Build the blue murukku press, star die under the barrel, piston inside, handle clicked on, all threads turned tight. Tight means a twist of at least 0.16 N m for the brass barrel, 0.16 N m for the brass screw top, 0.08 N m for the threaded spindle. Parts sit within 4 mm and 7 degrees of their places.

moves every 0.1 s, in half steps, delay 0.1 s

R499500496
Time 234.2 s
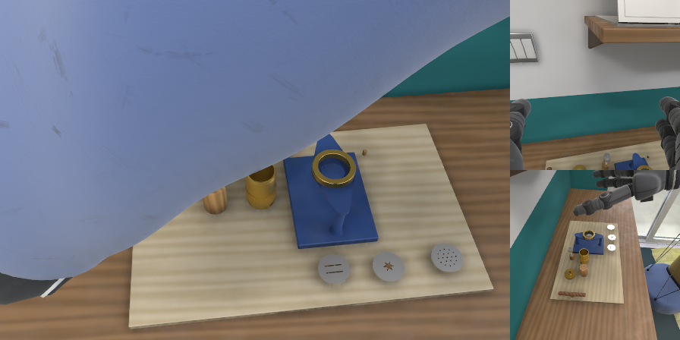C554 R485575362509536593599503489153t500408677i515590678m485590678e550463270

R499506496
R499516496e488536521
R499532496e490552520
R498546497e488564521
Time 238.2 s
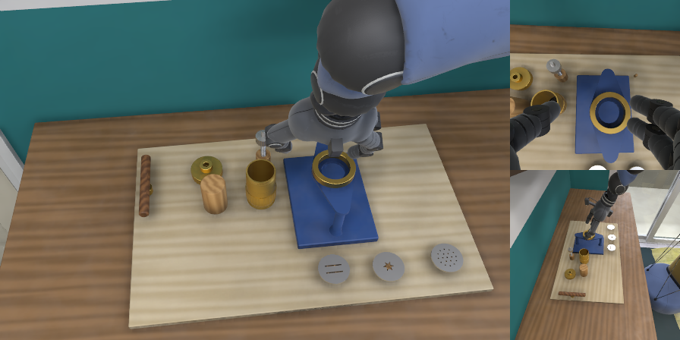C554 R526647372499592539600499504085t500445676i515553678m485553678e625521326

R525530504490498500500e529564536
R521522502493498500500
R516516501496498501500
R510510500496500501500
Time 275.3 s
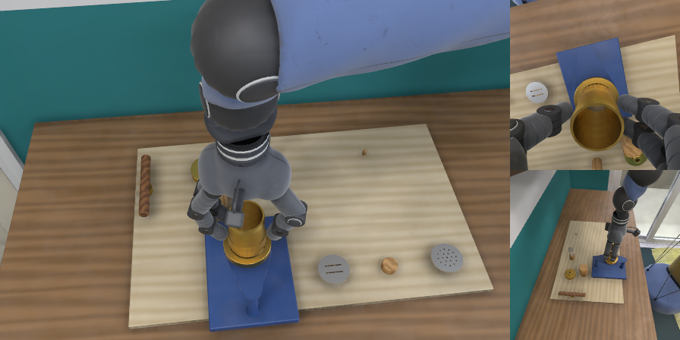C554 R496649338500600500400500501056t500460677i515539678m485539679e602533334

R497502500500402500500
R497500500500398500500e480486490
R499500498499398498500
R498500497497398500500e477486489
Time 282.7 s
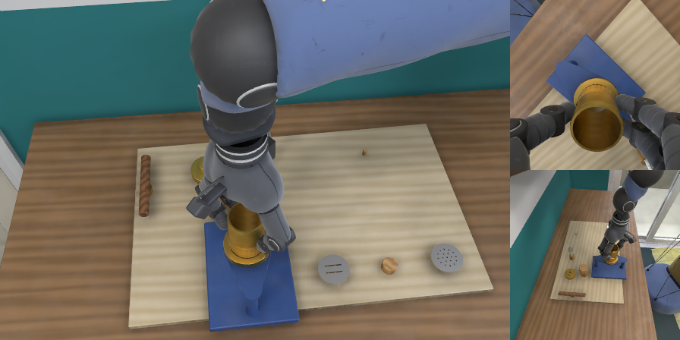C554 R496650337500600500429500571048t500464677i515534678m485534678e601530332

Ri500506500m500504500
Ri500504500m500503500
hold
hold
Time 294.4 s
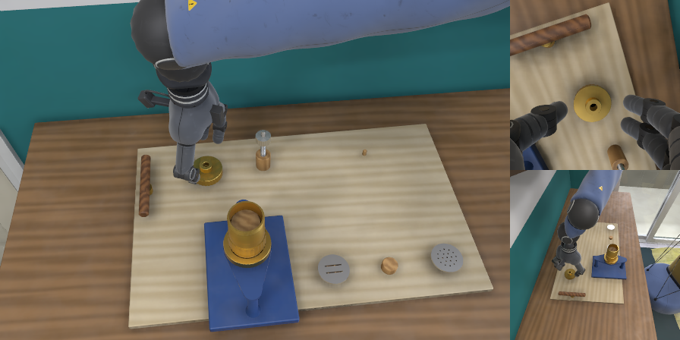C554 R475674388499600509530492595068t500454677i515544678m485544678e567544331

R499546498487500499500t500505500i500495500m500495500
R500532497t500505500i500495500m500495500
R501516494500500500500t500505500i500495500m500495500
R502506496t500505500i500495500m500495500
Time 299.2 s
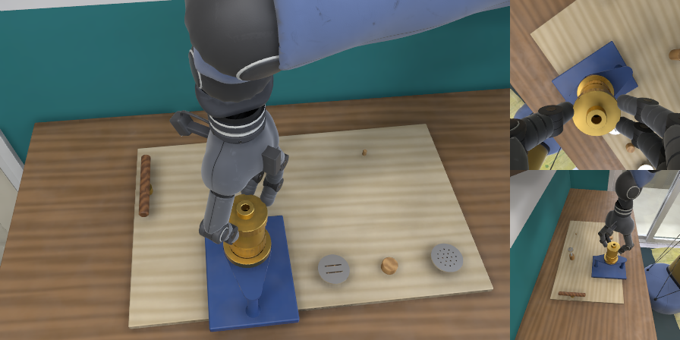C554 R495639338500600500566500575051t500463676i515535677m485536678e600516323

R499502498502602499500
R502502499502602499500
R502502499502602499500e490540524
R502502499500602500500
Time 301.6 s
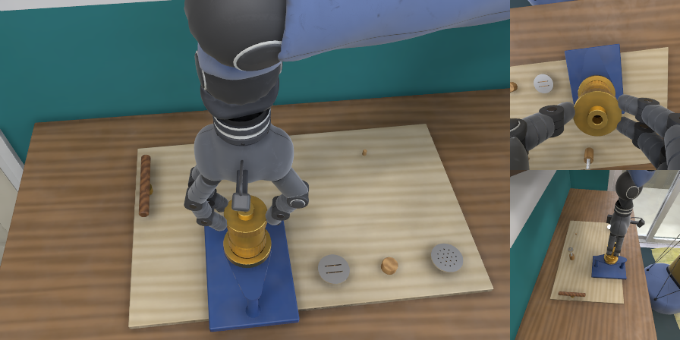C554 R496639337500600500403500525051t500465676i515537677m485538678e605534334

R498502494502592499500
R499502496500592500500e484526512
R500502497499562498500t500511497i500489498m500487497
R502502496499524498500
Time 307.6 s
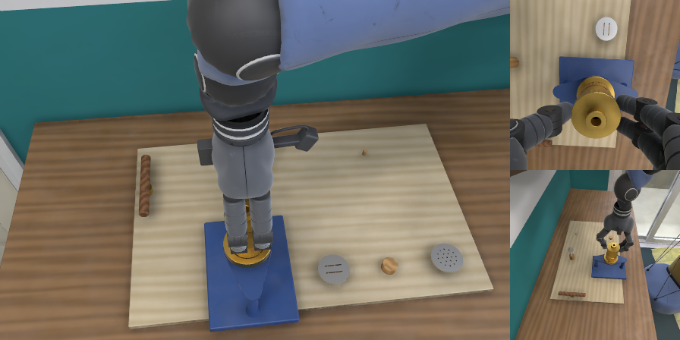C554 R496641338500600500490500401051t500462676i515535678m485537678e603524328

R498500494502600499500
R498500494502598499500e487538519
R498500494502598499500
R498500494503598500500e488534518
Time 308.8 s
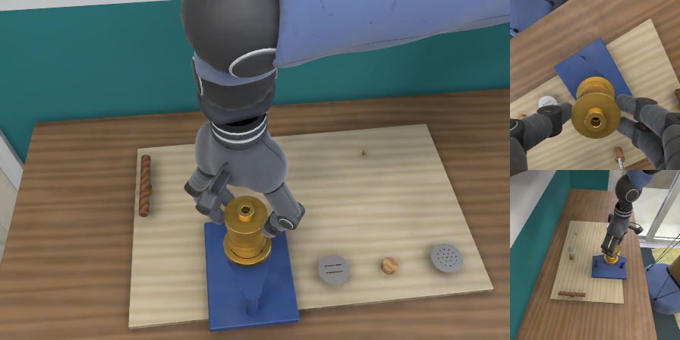C554 R495641337500600500421500562051t500462676i515535678m485537678e603534334

R498500497500546500500
hold
hold
hold
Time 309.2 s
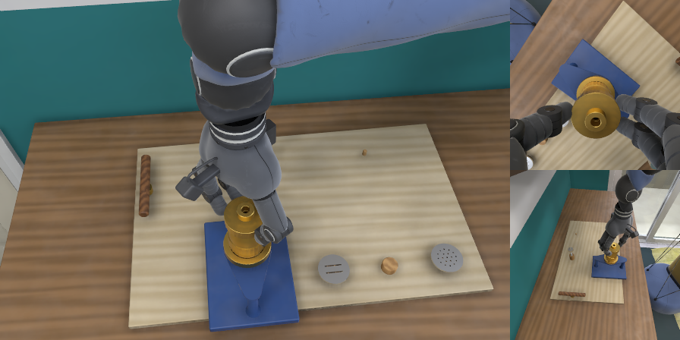C554 R495641337500600500435500576051t500462676i515535678m485537678e603535335

hold
R499500496500498500500t500508499i500494499m500493499e489500498
R500500497500492500500t500502500i500499500m500498500e488492494
R500498497500474500500t500499500i500501500m500501500e488496497
R500500497500452500500t500498500i500502500m500503500
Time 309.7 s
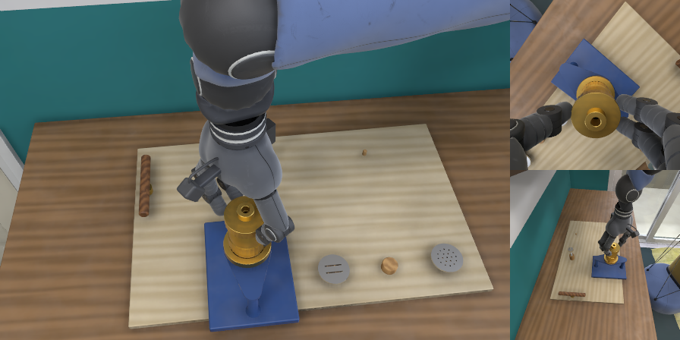C554 R495641337500600500429500571054t500461677i515536678m485538678e603532333

R500500497500428500500t500497500i500503500m500504500e488496497
R500500497499412498500t500495500i500507500m500505500
R500498497499404498500t500496500i500506500m500503500e484488492
R500502497498402501500m500502500
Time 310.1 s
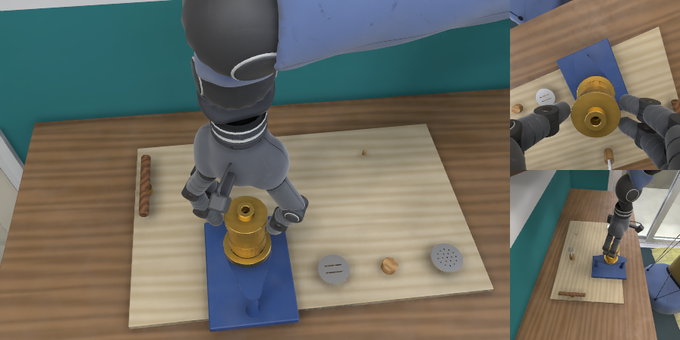C554 R496641337501600500402501518063t500456676i515542678m485542678e602527331

R502500499498402501500e487488492
R503500498500402500500
R500498497500402500500
R499500498500402500500e480488490
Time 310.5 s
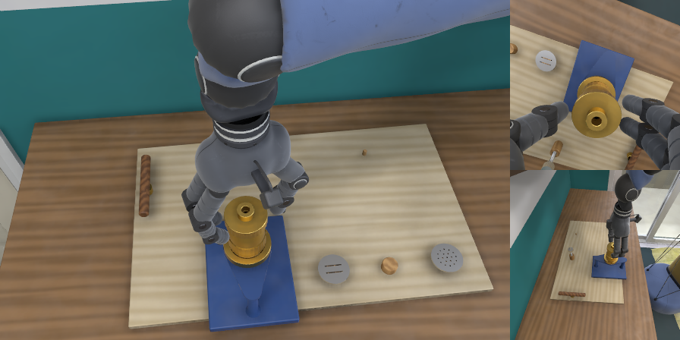C554 R496641337500600500414500449065t500456676i515543678m485543678e602523328

R500502500499398498500
R499500498500398500500e476484488
R499500498500398500500
R499500498500398500500e476486488
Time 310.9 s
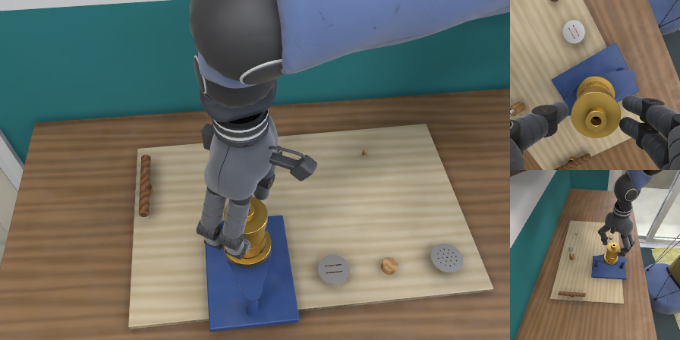C554 R496641338500600500463500407065t500456676i515543678m485543678e601518324

R499500498500398500500
R499500498500398500500e472486485
R499500498499398498500
R498500497499398498500e468486483
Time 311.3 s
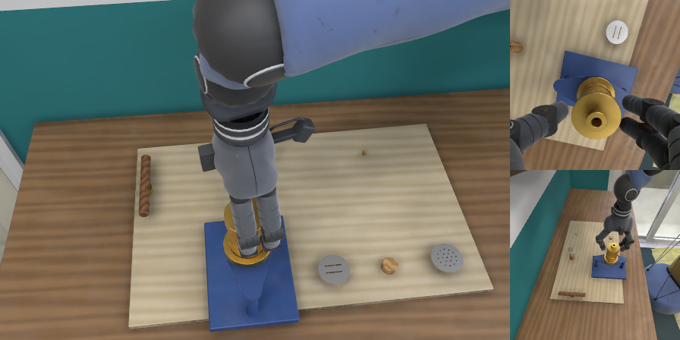C554 R496641338500600500536500407065t500456676i515543678m485543678e599512320

R496500498498398501500
R496500495498398501500e470486482
R498500497500398500500
R496498495500398500500
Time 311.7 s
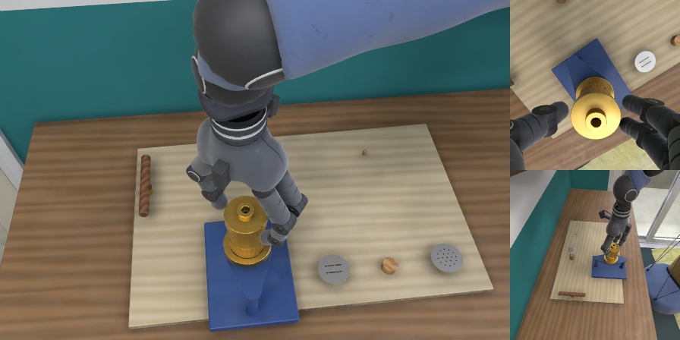C554 R495641338500600500594500465065t500456676i515543678m485543678e595504312

R496500495500398500500e467486482
R498500497498400501500
R499500496498396501500
R499500496500394500500e461486476
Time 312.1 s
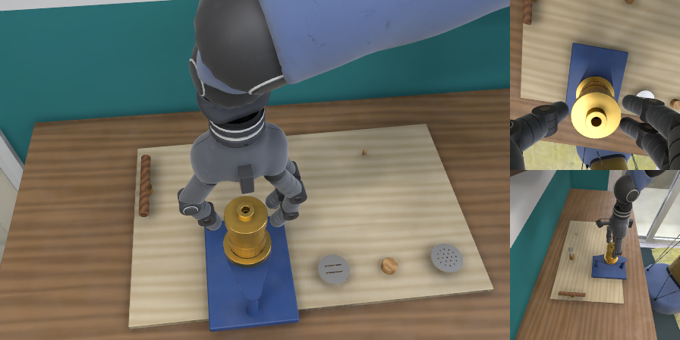C554 R495641338500600500592500539065t500456676i515543678m485543678e591498306

R499500496500394500500
R498498494500394500500
R501500494499402498500t500505500i500495500m500495500e470502492
R501500494500416500500e489524523
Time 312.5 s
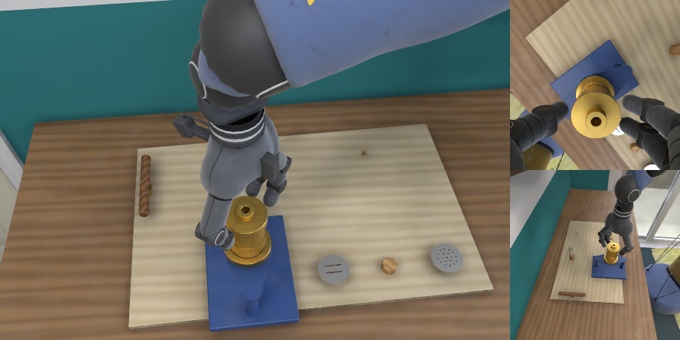C554 R495641337500600500540499591064t500456676i515542678m485542678e587492299

R499502496498434501500t500505500i500495500m500495500e504540546
R502502499498456501500t500505500i500495500m500495500e506544550
R500500497500486500500t500505500i500495500m500495500e503548552
R499500496502520499500t500499500i500495500m500499500e502550550
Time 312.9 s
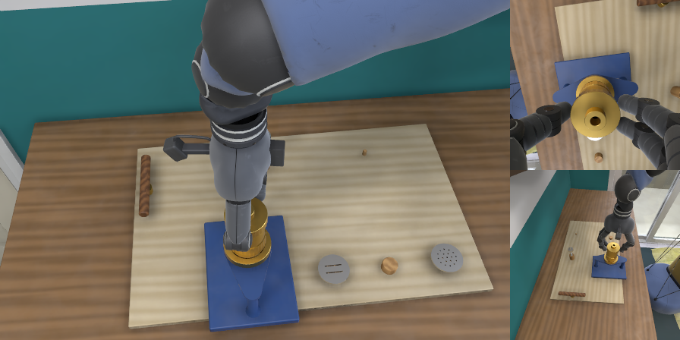C554 R495641337499600500508500600053t500461677i515537678m485537678e592498306

R498500497502552499500t500502500i500498500m500498500
R498502497500582500500t500507499i500495499m500494499
R498500497500600500500t500513497i500492498m500491498
R499500498500606500500t500514496i500490497m500489497e495546541
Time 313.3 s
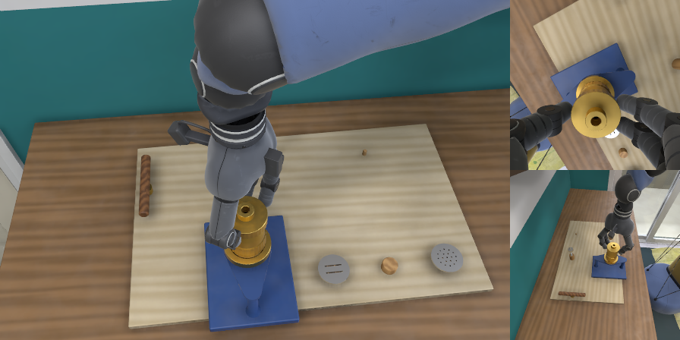C554 R495641338500600500558500582052t500462677i515536678m485537678e595504313

R499500498502606499500t500513497
R499500498502604499500t500514497i500489498m500488498
R502500499501602502500
R502500499501600502500e496544532
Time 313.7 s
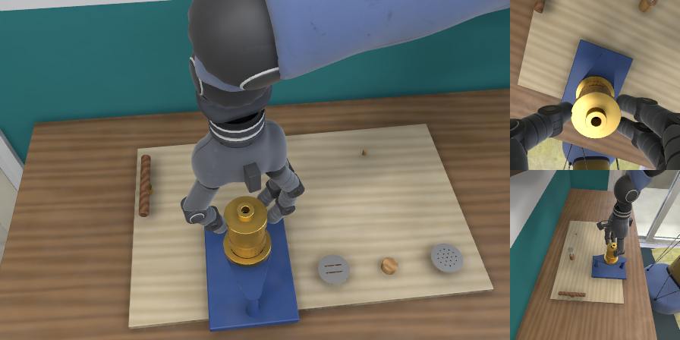C554 R495641338500600500598500519051t500463676i515535678m485536678e599511319

R502500499502602499500
R500500497502602499500
R500500497500602500500e492542530
R500500497500600500500
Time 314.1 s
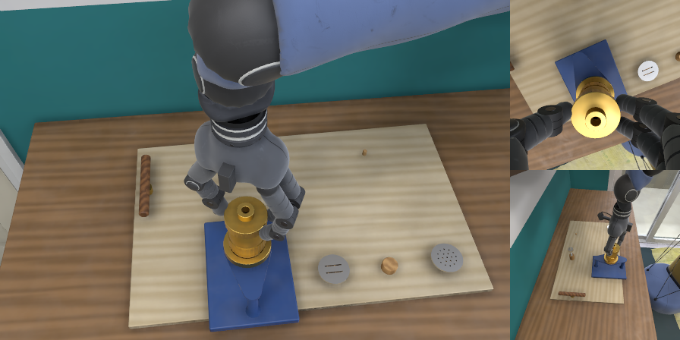C554 R495641338500600500585500448051t500462677i515535678m485536678e601517324

R500500497502602499500
R500500497502600499500e492542526
R500500497502602499500
R502500496503602500500e492538523
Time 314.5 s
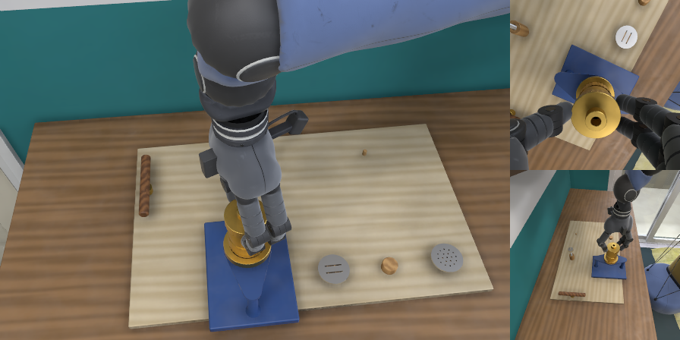C554 R496641338500600500527500404051t500463677i515535678m485536678e602523328

R502500496503600500500
R501500494500600500500e491538521
R499500496500602500500
R499500496502602499500e487536519
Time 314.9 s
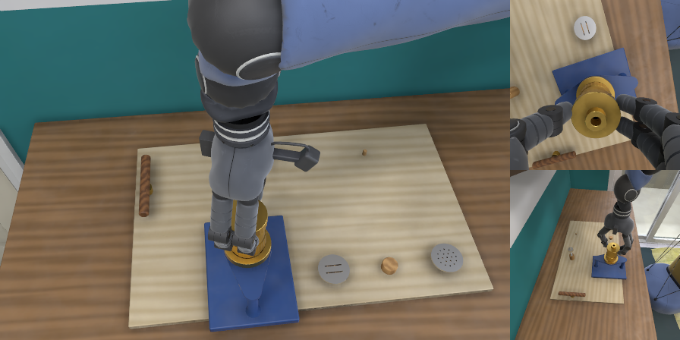C554 R496641338500600500455500411051t500463677i515535678m485536678e604529331

R499500496502600499500
R499500496502602499500e487534517
R498500494502602499500
R498500494502602499500e486534515
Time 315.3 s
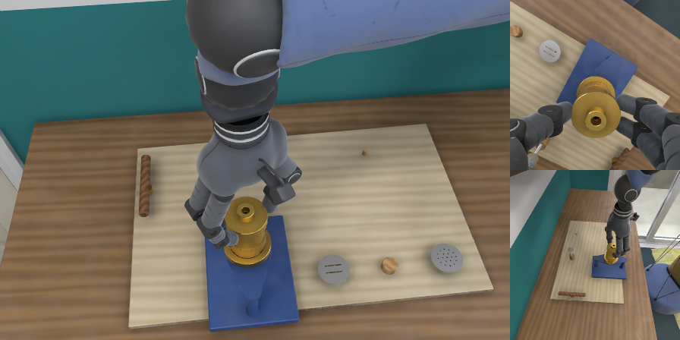C554 R496641338500600500410500456051t500463677i515535678m485536678e604532333

R498500494502598499500e484512505
R499500496502592499500e480468482
R498500497502582499500e474444467
R499500496502572499500e478468479
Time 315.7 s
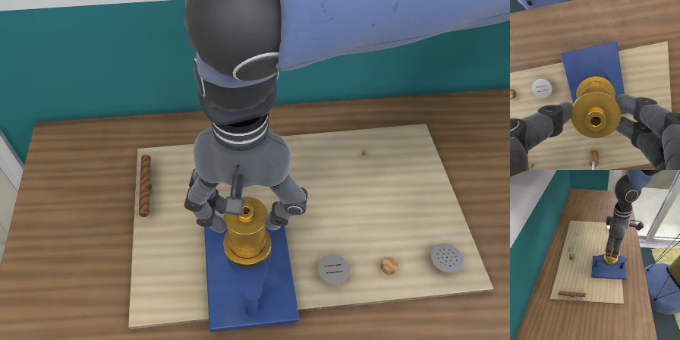C554 R495641337500600500405500530051t500463677i515535678m485536678e602527330

R499500496500564500500
R499500498500556500500e488522514
R499500498500548500500
R498500497500544500500
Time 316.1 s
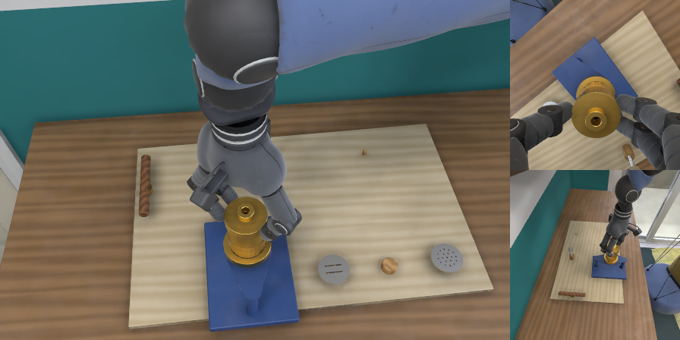C554 R495641337500600500422500562051t500462677i515534678m485537678e602527330

R502502499500536500500
Ri500493498m500486497
R503500500502508499500
hold
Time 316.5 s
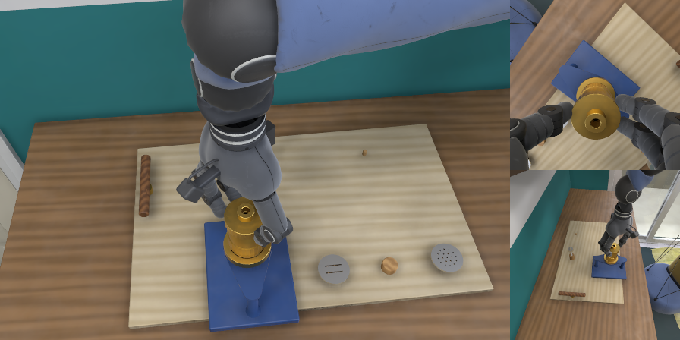C554 R495641337500600500435500576051t500463677i515534678m485537678e603529331

hold
R500500497500500500500
hold
hold
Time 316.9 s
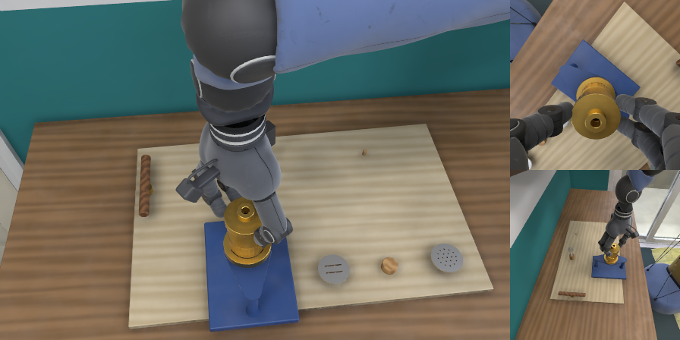C554 R495641337500600500435500576051t500463677i515534678m485537678e603529331

hold
Rt500509498i500494499m500491498
R502500499t500502500i500499500m500498500e484502499
Rt500499500i500501500m500501500e483496497
R502500499502502499500t500498500i500502500m500502500
Rt500497500i500503500m500504500
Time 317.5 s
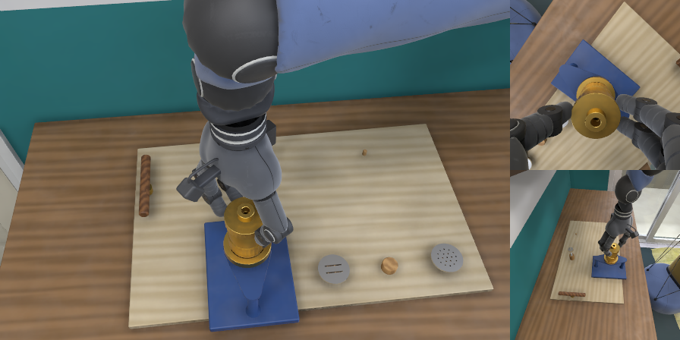C554 R495641337500600500435500576054t500461677i515536678m485539679e602526330

Rt500495500i500506500m500505500
Rt500493500i500509500m500505500
Rt500495500i500507500
Ri500503500
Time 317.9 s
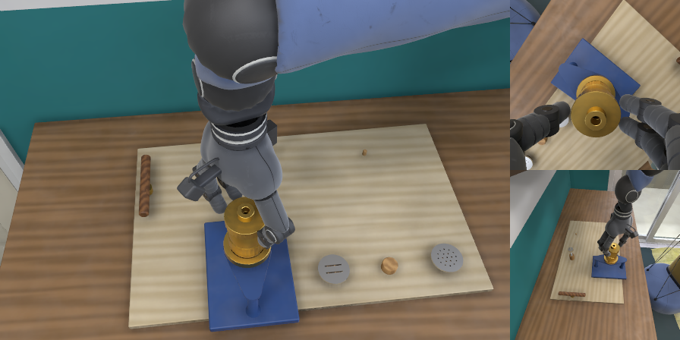C554 R495641337500600500436500576066t500455677i515543679m485543679e602526330

hold
hold
Re486504501
R500492497500498500500e485492493
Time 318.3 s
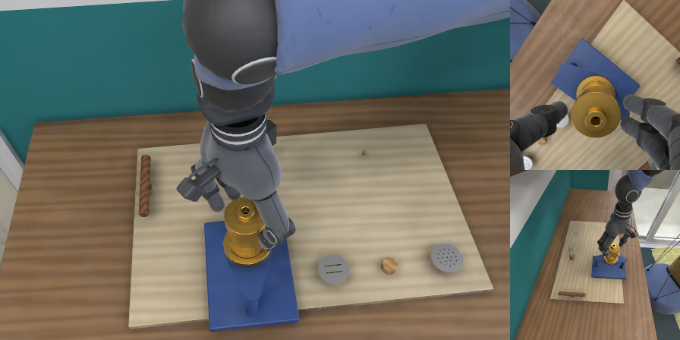C554 R495641337500600500435500576068t500454677i515545678m485544679e602525330

R499468496503494500500e492484489
R502448503510486503500e504476485
R511442529520468508500e523470481
R521452556533448508500t500506500i500494500m500494500
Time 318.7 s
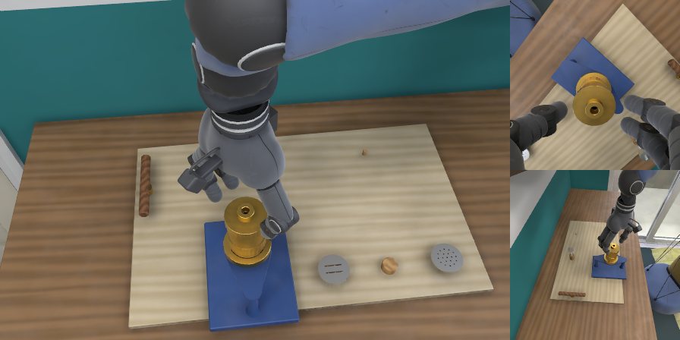C554 R496632340497600507427493568068t500454677i515545678m485544679e606518325

R523484580542436507500t500512500i500488500m500488500
R522518592548430502500t500512500i500488500m500488500e536508506
R520540599554428496500e528518515
R516548597555426490500t500505499i500496499m500496499e529554536
